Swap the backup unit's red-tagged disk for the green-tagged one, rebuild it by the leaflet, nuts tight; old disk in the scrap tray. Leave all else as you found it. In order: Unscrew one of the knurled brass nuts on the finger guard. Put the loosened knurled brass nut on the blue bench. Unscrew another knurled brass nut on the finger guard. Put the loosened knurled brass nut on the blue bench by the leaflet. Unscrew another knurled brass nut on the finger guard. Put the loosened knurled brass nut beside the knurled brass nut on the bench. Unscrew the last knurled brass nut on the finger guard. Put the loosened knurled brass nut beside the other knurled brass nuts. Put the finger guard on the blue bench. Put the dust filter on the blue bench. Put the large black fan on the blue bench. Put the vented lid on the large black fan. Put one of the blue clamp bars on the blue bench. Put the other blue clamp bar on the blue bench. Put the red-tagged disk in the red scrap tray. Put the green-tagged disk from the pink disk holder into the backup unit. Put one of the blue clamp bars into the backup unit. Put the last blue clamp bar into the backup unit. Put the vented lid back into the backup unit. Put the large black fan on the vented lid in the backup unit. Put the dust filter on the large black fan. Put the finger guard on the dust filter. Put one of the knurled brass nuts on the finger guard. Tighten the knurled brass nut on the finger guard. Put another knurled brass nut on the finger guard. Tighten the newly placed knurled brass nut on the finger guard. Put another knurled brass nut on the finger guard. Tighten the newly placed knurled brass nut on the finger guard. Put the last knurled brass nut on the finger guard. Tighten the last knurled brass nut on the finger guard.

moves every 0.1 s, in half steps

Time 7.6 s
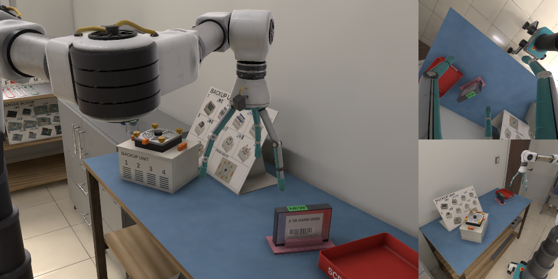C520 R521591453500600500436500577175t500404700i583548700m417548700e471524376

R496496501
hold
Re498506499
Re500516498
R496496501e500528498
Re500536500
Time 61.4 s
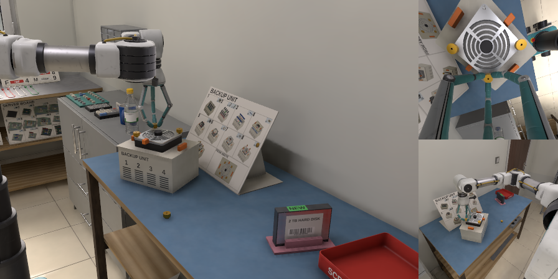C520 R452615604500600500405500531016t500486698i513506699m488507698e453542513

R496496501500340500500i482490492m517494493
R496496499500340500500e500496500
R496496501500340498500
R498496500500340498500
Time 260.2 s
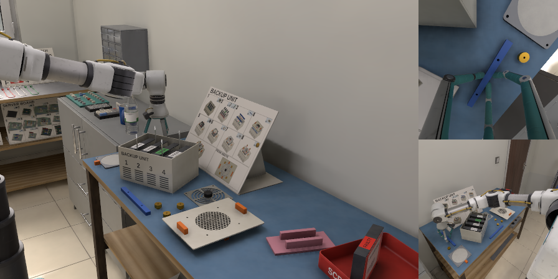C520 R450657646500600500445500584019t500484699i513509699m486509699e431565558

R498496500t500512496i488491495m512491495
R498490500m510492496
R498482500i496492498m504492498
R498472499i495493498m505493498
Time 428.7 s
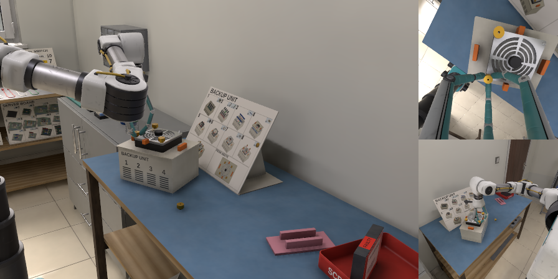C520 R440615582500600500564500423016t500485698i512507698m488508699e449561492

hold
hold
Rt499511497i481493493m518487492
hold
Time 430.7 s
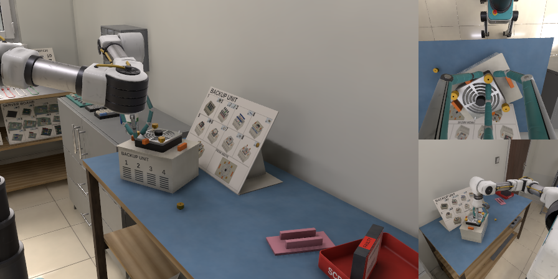C520 R439615581500600500486500599029t500479699i518510699m482511699e450556492

R496496501500340498500
R496496501500340500500
R496498501500340500500
R498498500500340500500
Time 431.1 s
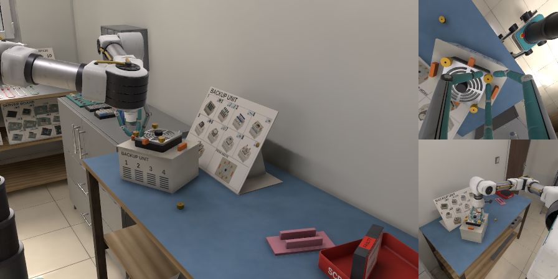C520 R439615581500600500414500550029t500479699i518510699m482511699e451554492

R498498500500340500500
R498498500500340500500
R496498501500342500500e502488491
R496498499500342500500
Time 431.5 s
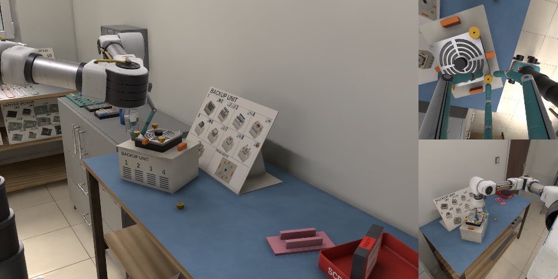C520 R439615581500600500407500464029t500479699i518510699m482511699e451553492

R496498499500340500500
R496496501502340500500
R498498500502340500500
R498498500502340500500e499490490
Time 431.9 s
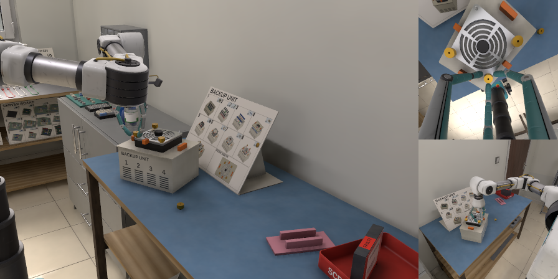C520 R439615581500600500470500405029t500479699i518510699m482511699e451552491

R498498500500368498500
R496498501500414498500
hold
hold
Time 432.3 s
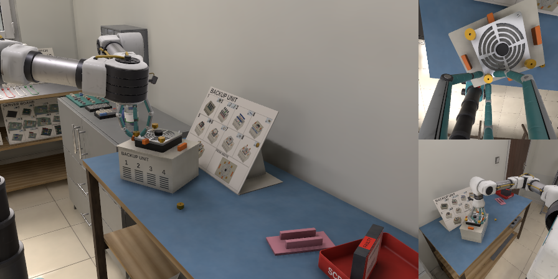C520 R439615581500600500517500401029t500479699i518510699m482511699e451550491

hold
hold
Rt500503500i498499500m502498500
R498498500500502500500t500505500i496498500m504497500
Rt500505500
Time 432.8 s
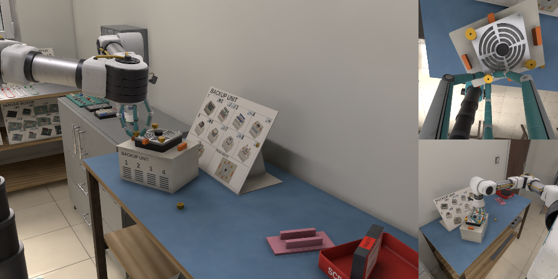C520 R439615581500600500518500402022t500483699i515509699m485508699e451550491

R498498500500512500500t500503500i496498500m503498500
R496498501500552500500t500504499i495497499m505497499
R496498501500600500500t500508497i490494496m511494496
R496498501500636500500t500510496i488494495m513492495
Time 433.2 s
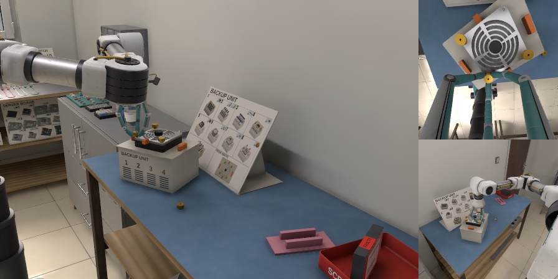C520 R439615581500600500485500401017t500485699i513507699m488508699e451551491

R498496500500652500500
R498496500500658500500t500510497i487494495m512492495e499504496
R498496499500660500500t500511496i485493494m514491494
R498496499500660500500t500513496i483492493m516490493
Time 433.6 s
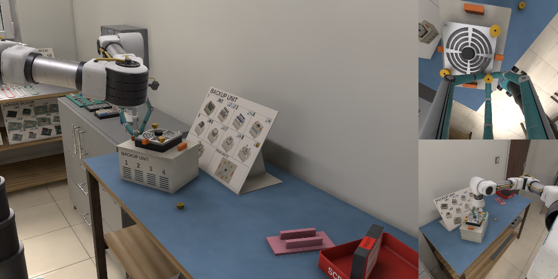C520 R439615582500600500414500448016t500486698i513507699m488507699e451552491

R498496499500660500500i483491493m517489493
R496496499500660500500
R496496501500660500500e499506496
R496496501500660500500
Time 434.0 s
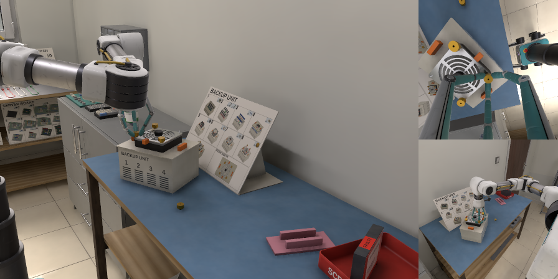C520 R439615582500600500406500535016t500486699i512507698m487507699e451554491

R496496501500660500500
R496496499500660500500
R496496499500658500500
R496496501500658502500e499506494
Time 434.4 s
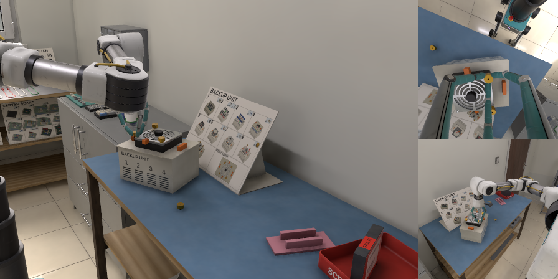C520 R440615581500600500468500595016t500486699i513507698m488507699e450555492

R496496501500660502500
R496496501500660502500
R496496501500660500500
R496496501500660500500
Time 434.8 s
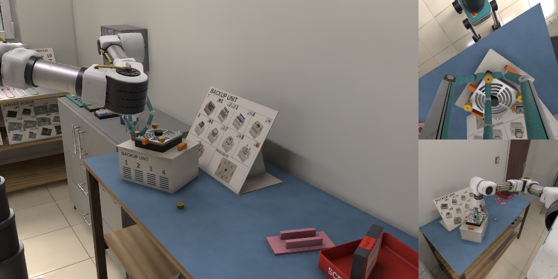C520 R439615581500600500554500584016t500486699i513507698m488507699e450557492

R496496501500660500500e498508499
R496496501500660500500
R496496501500660500500
R496496501500660500500m517491492
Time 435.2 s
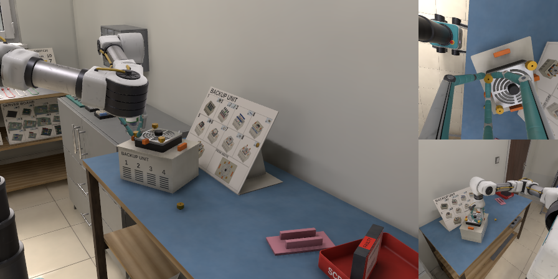C520 R439615581500600500600500510016t500486699i513507698m488507699e450558492

R496496501500660500500e498508499
R496496501500660500500
R496496501500652500500
R498496500500610500500
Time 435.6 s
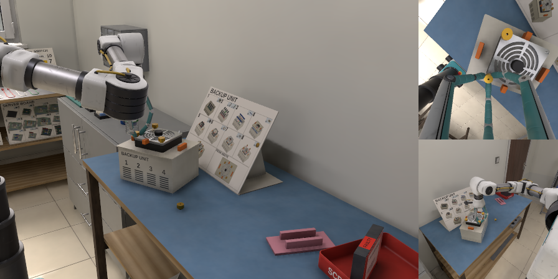C520 R439615581499600500578500437016t500486699i513507699m488507699e449560492

hold
hold
R498494500500506498500
hold
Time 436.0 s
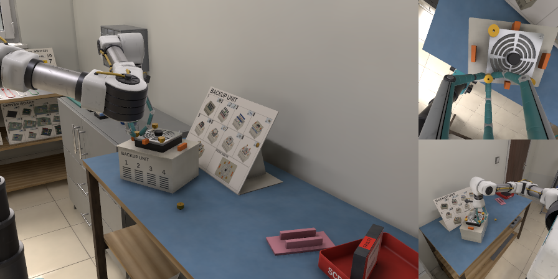C520 R439615581499600500559500419016t500486699i513507699m488507698e449561492

hold
hold
Rt500506498i491496497m508495497
R498496500500492500500t500501500i500500501m501500500
R498496500500450500500t500499500i501500500m499500500
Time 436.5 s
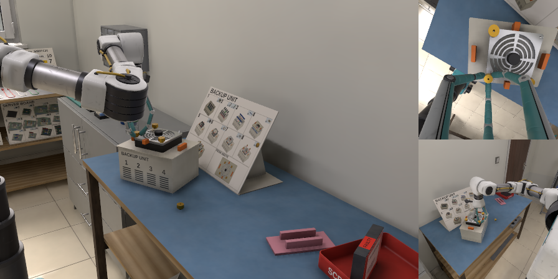C520 R439615581500600500560500420018t500485699i514507699m487508699e449561492

R498496500500402500500t500499500i501501500m499501500
R496496501500364500500t500498499i502501499m499501499
R496498501500348500500t500498500m499501500e502484493
R496498501500342500500t500498500m498501500
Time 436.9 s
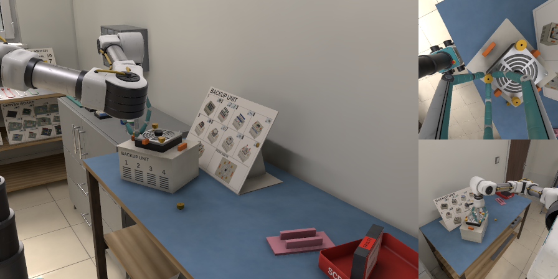C520 R439615581500600500598500480023t500482699i516508699m485509699e450560492

R496498501500340500500i501501500m498501500
R496498501500340500500t500498500m498501500
R496498501500340500500i501501501
R496498501500340500500i501501501m498501501
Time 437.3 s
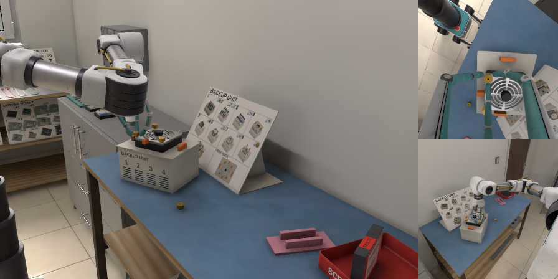C520 R439615581500600500577500564027t500480699i517510699m483510699e450558492

R496498501500340500500t500499501e502486493
R498498500500340498500
R498498500500340498500
R498496500500340498500
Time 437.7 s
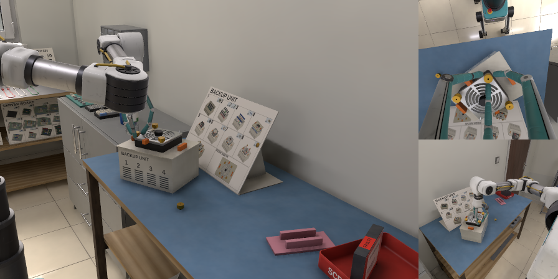C520 R439615581500600500497500600029t500479700i518510699m482510700e450556492

R496498501500342500500
R496498501500342500500
R496498501500342500500e501488496
R498496500500340498500
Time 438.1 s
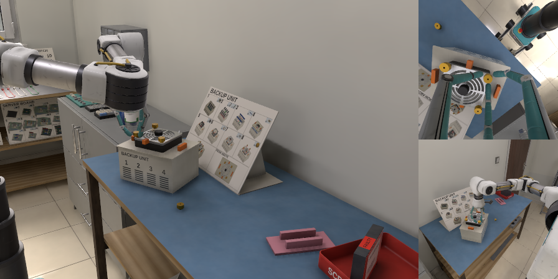C520 R439615582500600500421500561029t500479700i518510699m482510700e450555492

R498496500500340498500
R498498499500340498500
R496498499500340500500
R496498501500340500500
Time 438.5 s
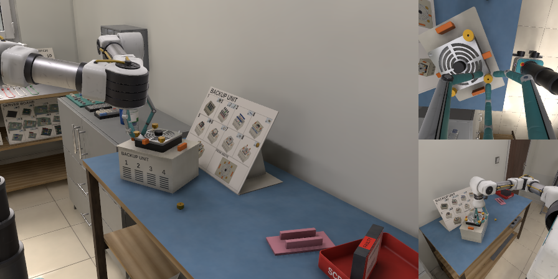C520 R439615581500600500403500476029t500479700i518510700m482510700e451553491

R496498501500340500500e501486496
R498498500500340498500
R498496500500340498500
R496498499500340500500
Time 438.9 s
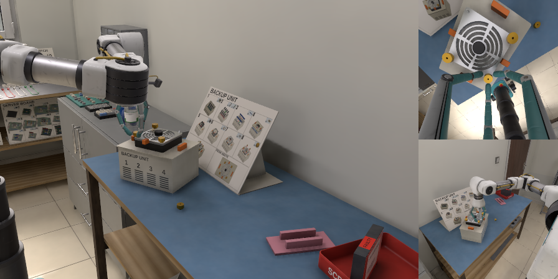C520 R439615581500600500459500409029t500479700i518510699m482510700e451551491

R496498501500350500500
R496498501500390500500
hold
hold
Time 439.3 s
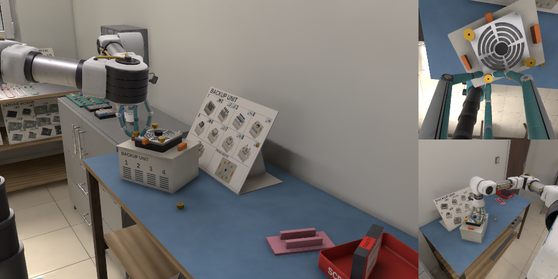C520 R439615581500600500516500401029t500479700i518510699m482510700e451551491

R498498500500494500500
hold
hold
hold
Rt500506500i496498500m505497500
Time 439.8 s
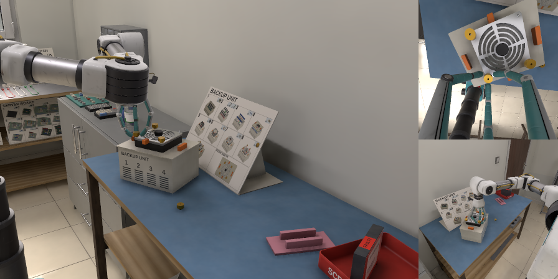C520 R439615581500600500517500401028t500479700i517510700m482510700e451551491

R496496501500502500500
Rt500505500i496498500
R496496501500510500500t500505498i494497498m505497498
R496498501500552500500t500509497i489494496m510494496
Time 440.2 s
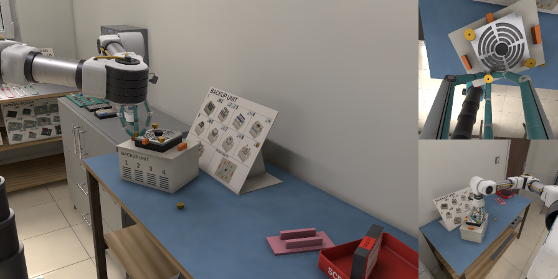C520 R439615581500600500516500401019t500485700i514508700m487508700e451551491

R498498500500598500500t500507498i491495497m508495497
R498498500500636500500t500506498i491495497e499502496
R498498500500652500500m507494497
R498496500500658500500t500507498
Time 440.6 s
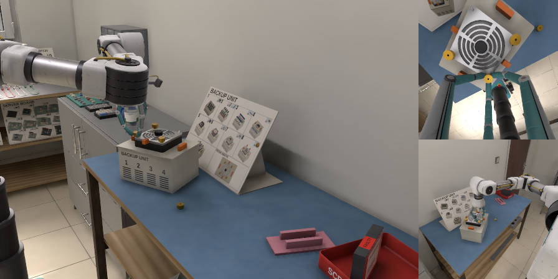C520 R439615581500600500445500417017t500486699i513508699m488508699e451551491

R496496501500660500500t500508497i490494496m509493496
R496496501500660500500t500509497i488493496m510492496
R496496501500660500500i487493495m511491495
R496496501500660500500t500511496i486492494m513490494e499502496
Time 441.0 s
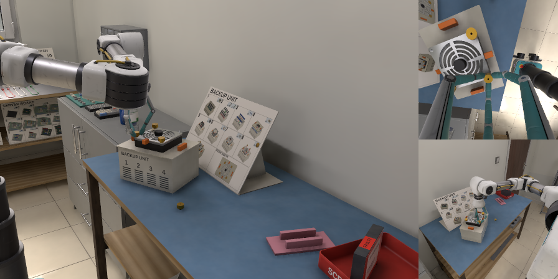C520 R439615582500600501400500491016t500486699i513507699m488508699e451553491

R498496500500660500500m513491495
R498496500498660500500i486492494
R498496500498660500500t500513496i484491494m515489494
R496496499500660500500t500514495i483490493m516488493
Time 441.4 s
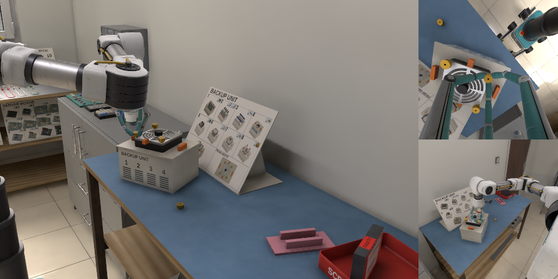C520 R439615582500600500431500572016t500486699i512508699m488508699e451554492

R496496499500660500500m515488493
R496496499500660500500t500513495
R496496501500660500500e499506496
R496496501500660500500
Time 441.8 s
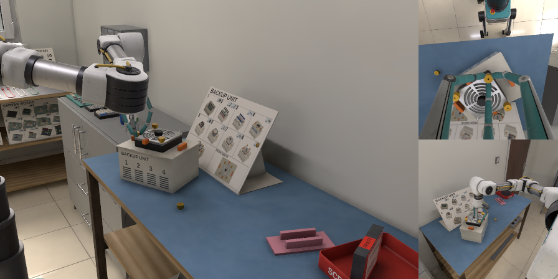C520 R439615581500600500514500599016t500486699i512508699m488508699e450556492

R496496501500658500500
R496496501500658500500
R496496501500660500500
R496496501500660500500e499506494
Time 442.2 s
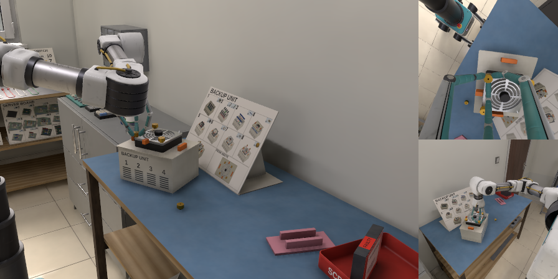C520 R439615581500600500586500551016t500486699i512508699m488507699e450558492

R496496501500660500500
R496496501500660500500
R496496501500660500500
R496496501500660500500i483489493m516487493
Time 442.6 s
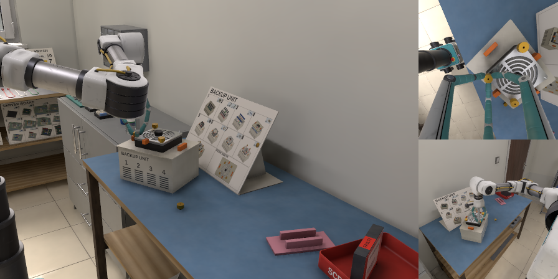C520 R439615581500600500597500476016t500486698i512508699m488508699e450559492

R496496501500652500500
R496496501500610500500
hold
Rt500511497i485490494m512489494
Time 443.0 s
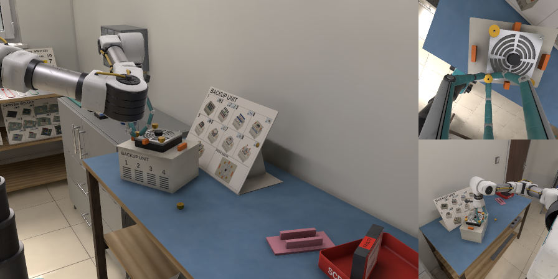C520 R439615581499600500559500419016t500486699i512507699m488507699e449561493

R496496501500506498500t500509497i488492495m509490495
hold
Rt500509497
Rm510491496
Rt500505499i494496498m505495498
Rt500501500i500500501m501500500
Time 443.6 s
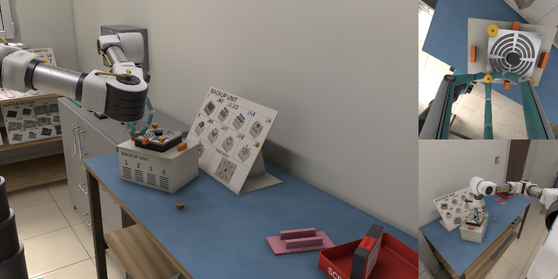C520 R439615581500600500558500418016t500485699i513508699m488507699e449561493

R496496501500472500500t500499500i501500500m499500500e502490491
R496496501500426500500t500498500i501501500m499500500
R498496500500380500500i501500499m498500499
R498498500500354500500t500497499i502501499m498501499
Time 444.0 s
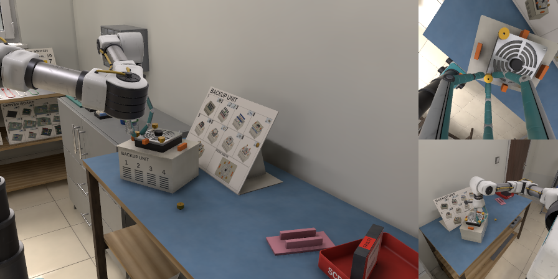C520 R439615581500600500580500440021t500483699i515509699m486508699e450560493

R498498500500344500500t500498500
R498498500500342500500t500498500i502501500m498501500
R496498501500340500500m498501501e502486491
R496498501500340500500t500499501i501501501m498501501
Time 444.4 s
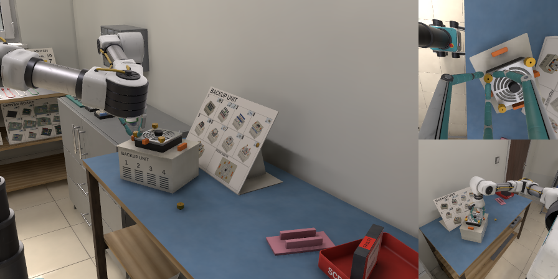C520 R439615581500600500597500524026t500480699i517510699m483509699e450558492

R496498501500340500500m499501501
R496498501500340500500t500499500i501500500
R498498500500340500500
R498498500500340498500e501488496
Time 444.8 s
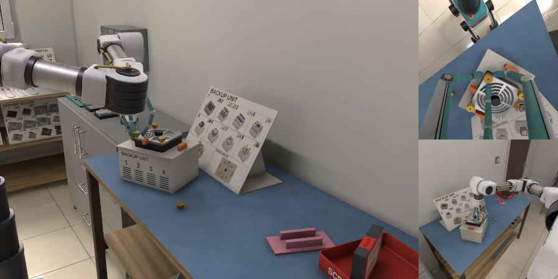C520 R439615582500600500552500586028t500479699i518510699m482510700e450557492

R498498500500342498500
R496496501500342498500
R496498499500340500500
R496498501500340500500
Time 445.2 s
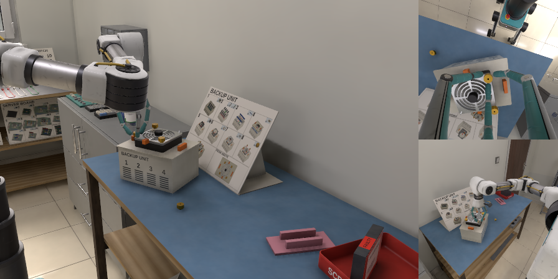C520 R439615581500600500455500589029t500479699i518510699m482510700e450555492

R498498500500340500500e500488494
R498496500500340498500
R498496500500340498500
R496498499500340498500
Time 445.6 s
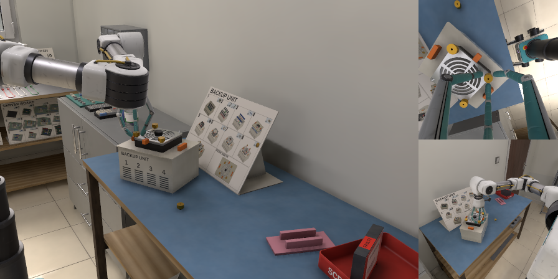C520 R439615581500600500402500521029t500479699i518510699m482510700e451553491

R496498501500340500500
R496498501500342500500
R498498500500342500500e501488496
R498498500500340500500
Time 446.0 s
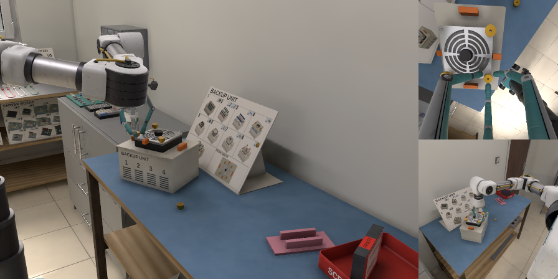C520 R439615581500600500423500437029t500479699i518510699m482510700e451552491

R498498500500340500500
R496498501500340500500
R496498501500368500500
R496496501502414500500
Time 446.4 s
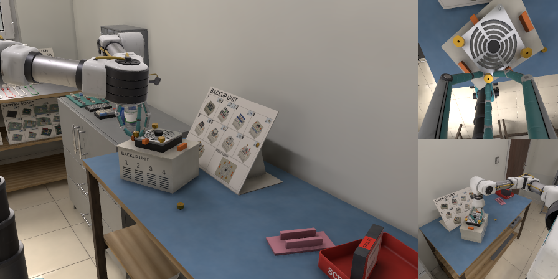C520 R439615581499600500499500400029t500479699i518510699m482510700e451551491

hold
hold
hold
hold
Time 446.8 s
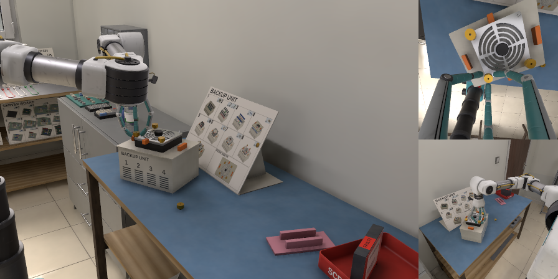C520 R439615581499600501517501401029t500479699i518510699m482510700e451551491

R498498500500502498500t500502500i498499500m503499500
Rt500504500i496498500m504498500
Rt500504500m504497500
R496498501500510500500t500504500i496498500m503498500
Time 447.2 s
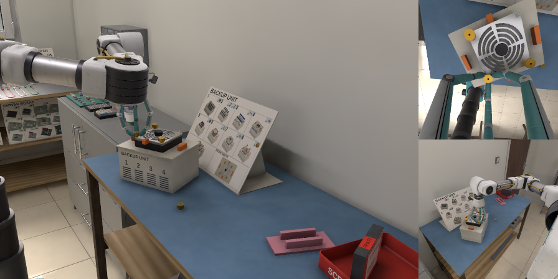C520 R439615581500600500516500401020t500483699i514508699m486508700e451551491

R496498501500546500500t500505499i494497499m506496498
R496498501500590500500t500511496i487492495m515492494e500498498
R496498501500624500500t500515494i480489491m520488491
R496498501500638500500i481491492m518488492
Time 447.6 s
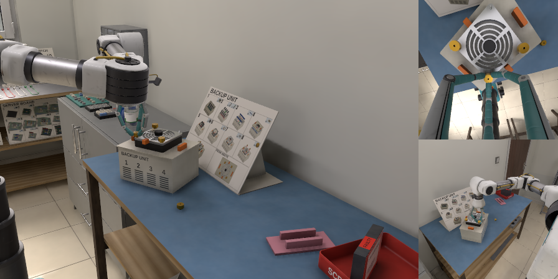C520 R439615581500600500468500405015t500486698i513506699m489508699e451551491

R496498501500642500500i479492492m518487492
R496498499500644500500t500516494i476490490m521484490
R496498501500644500500i476491490
R496498501500646500500e499504496
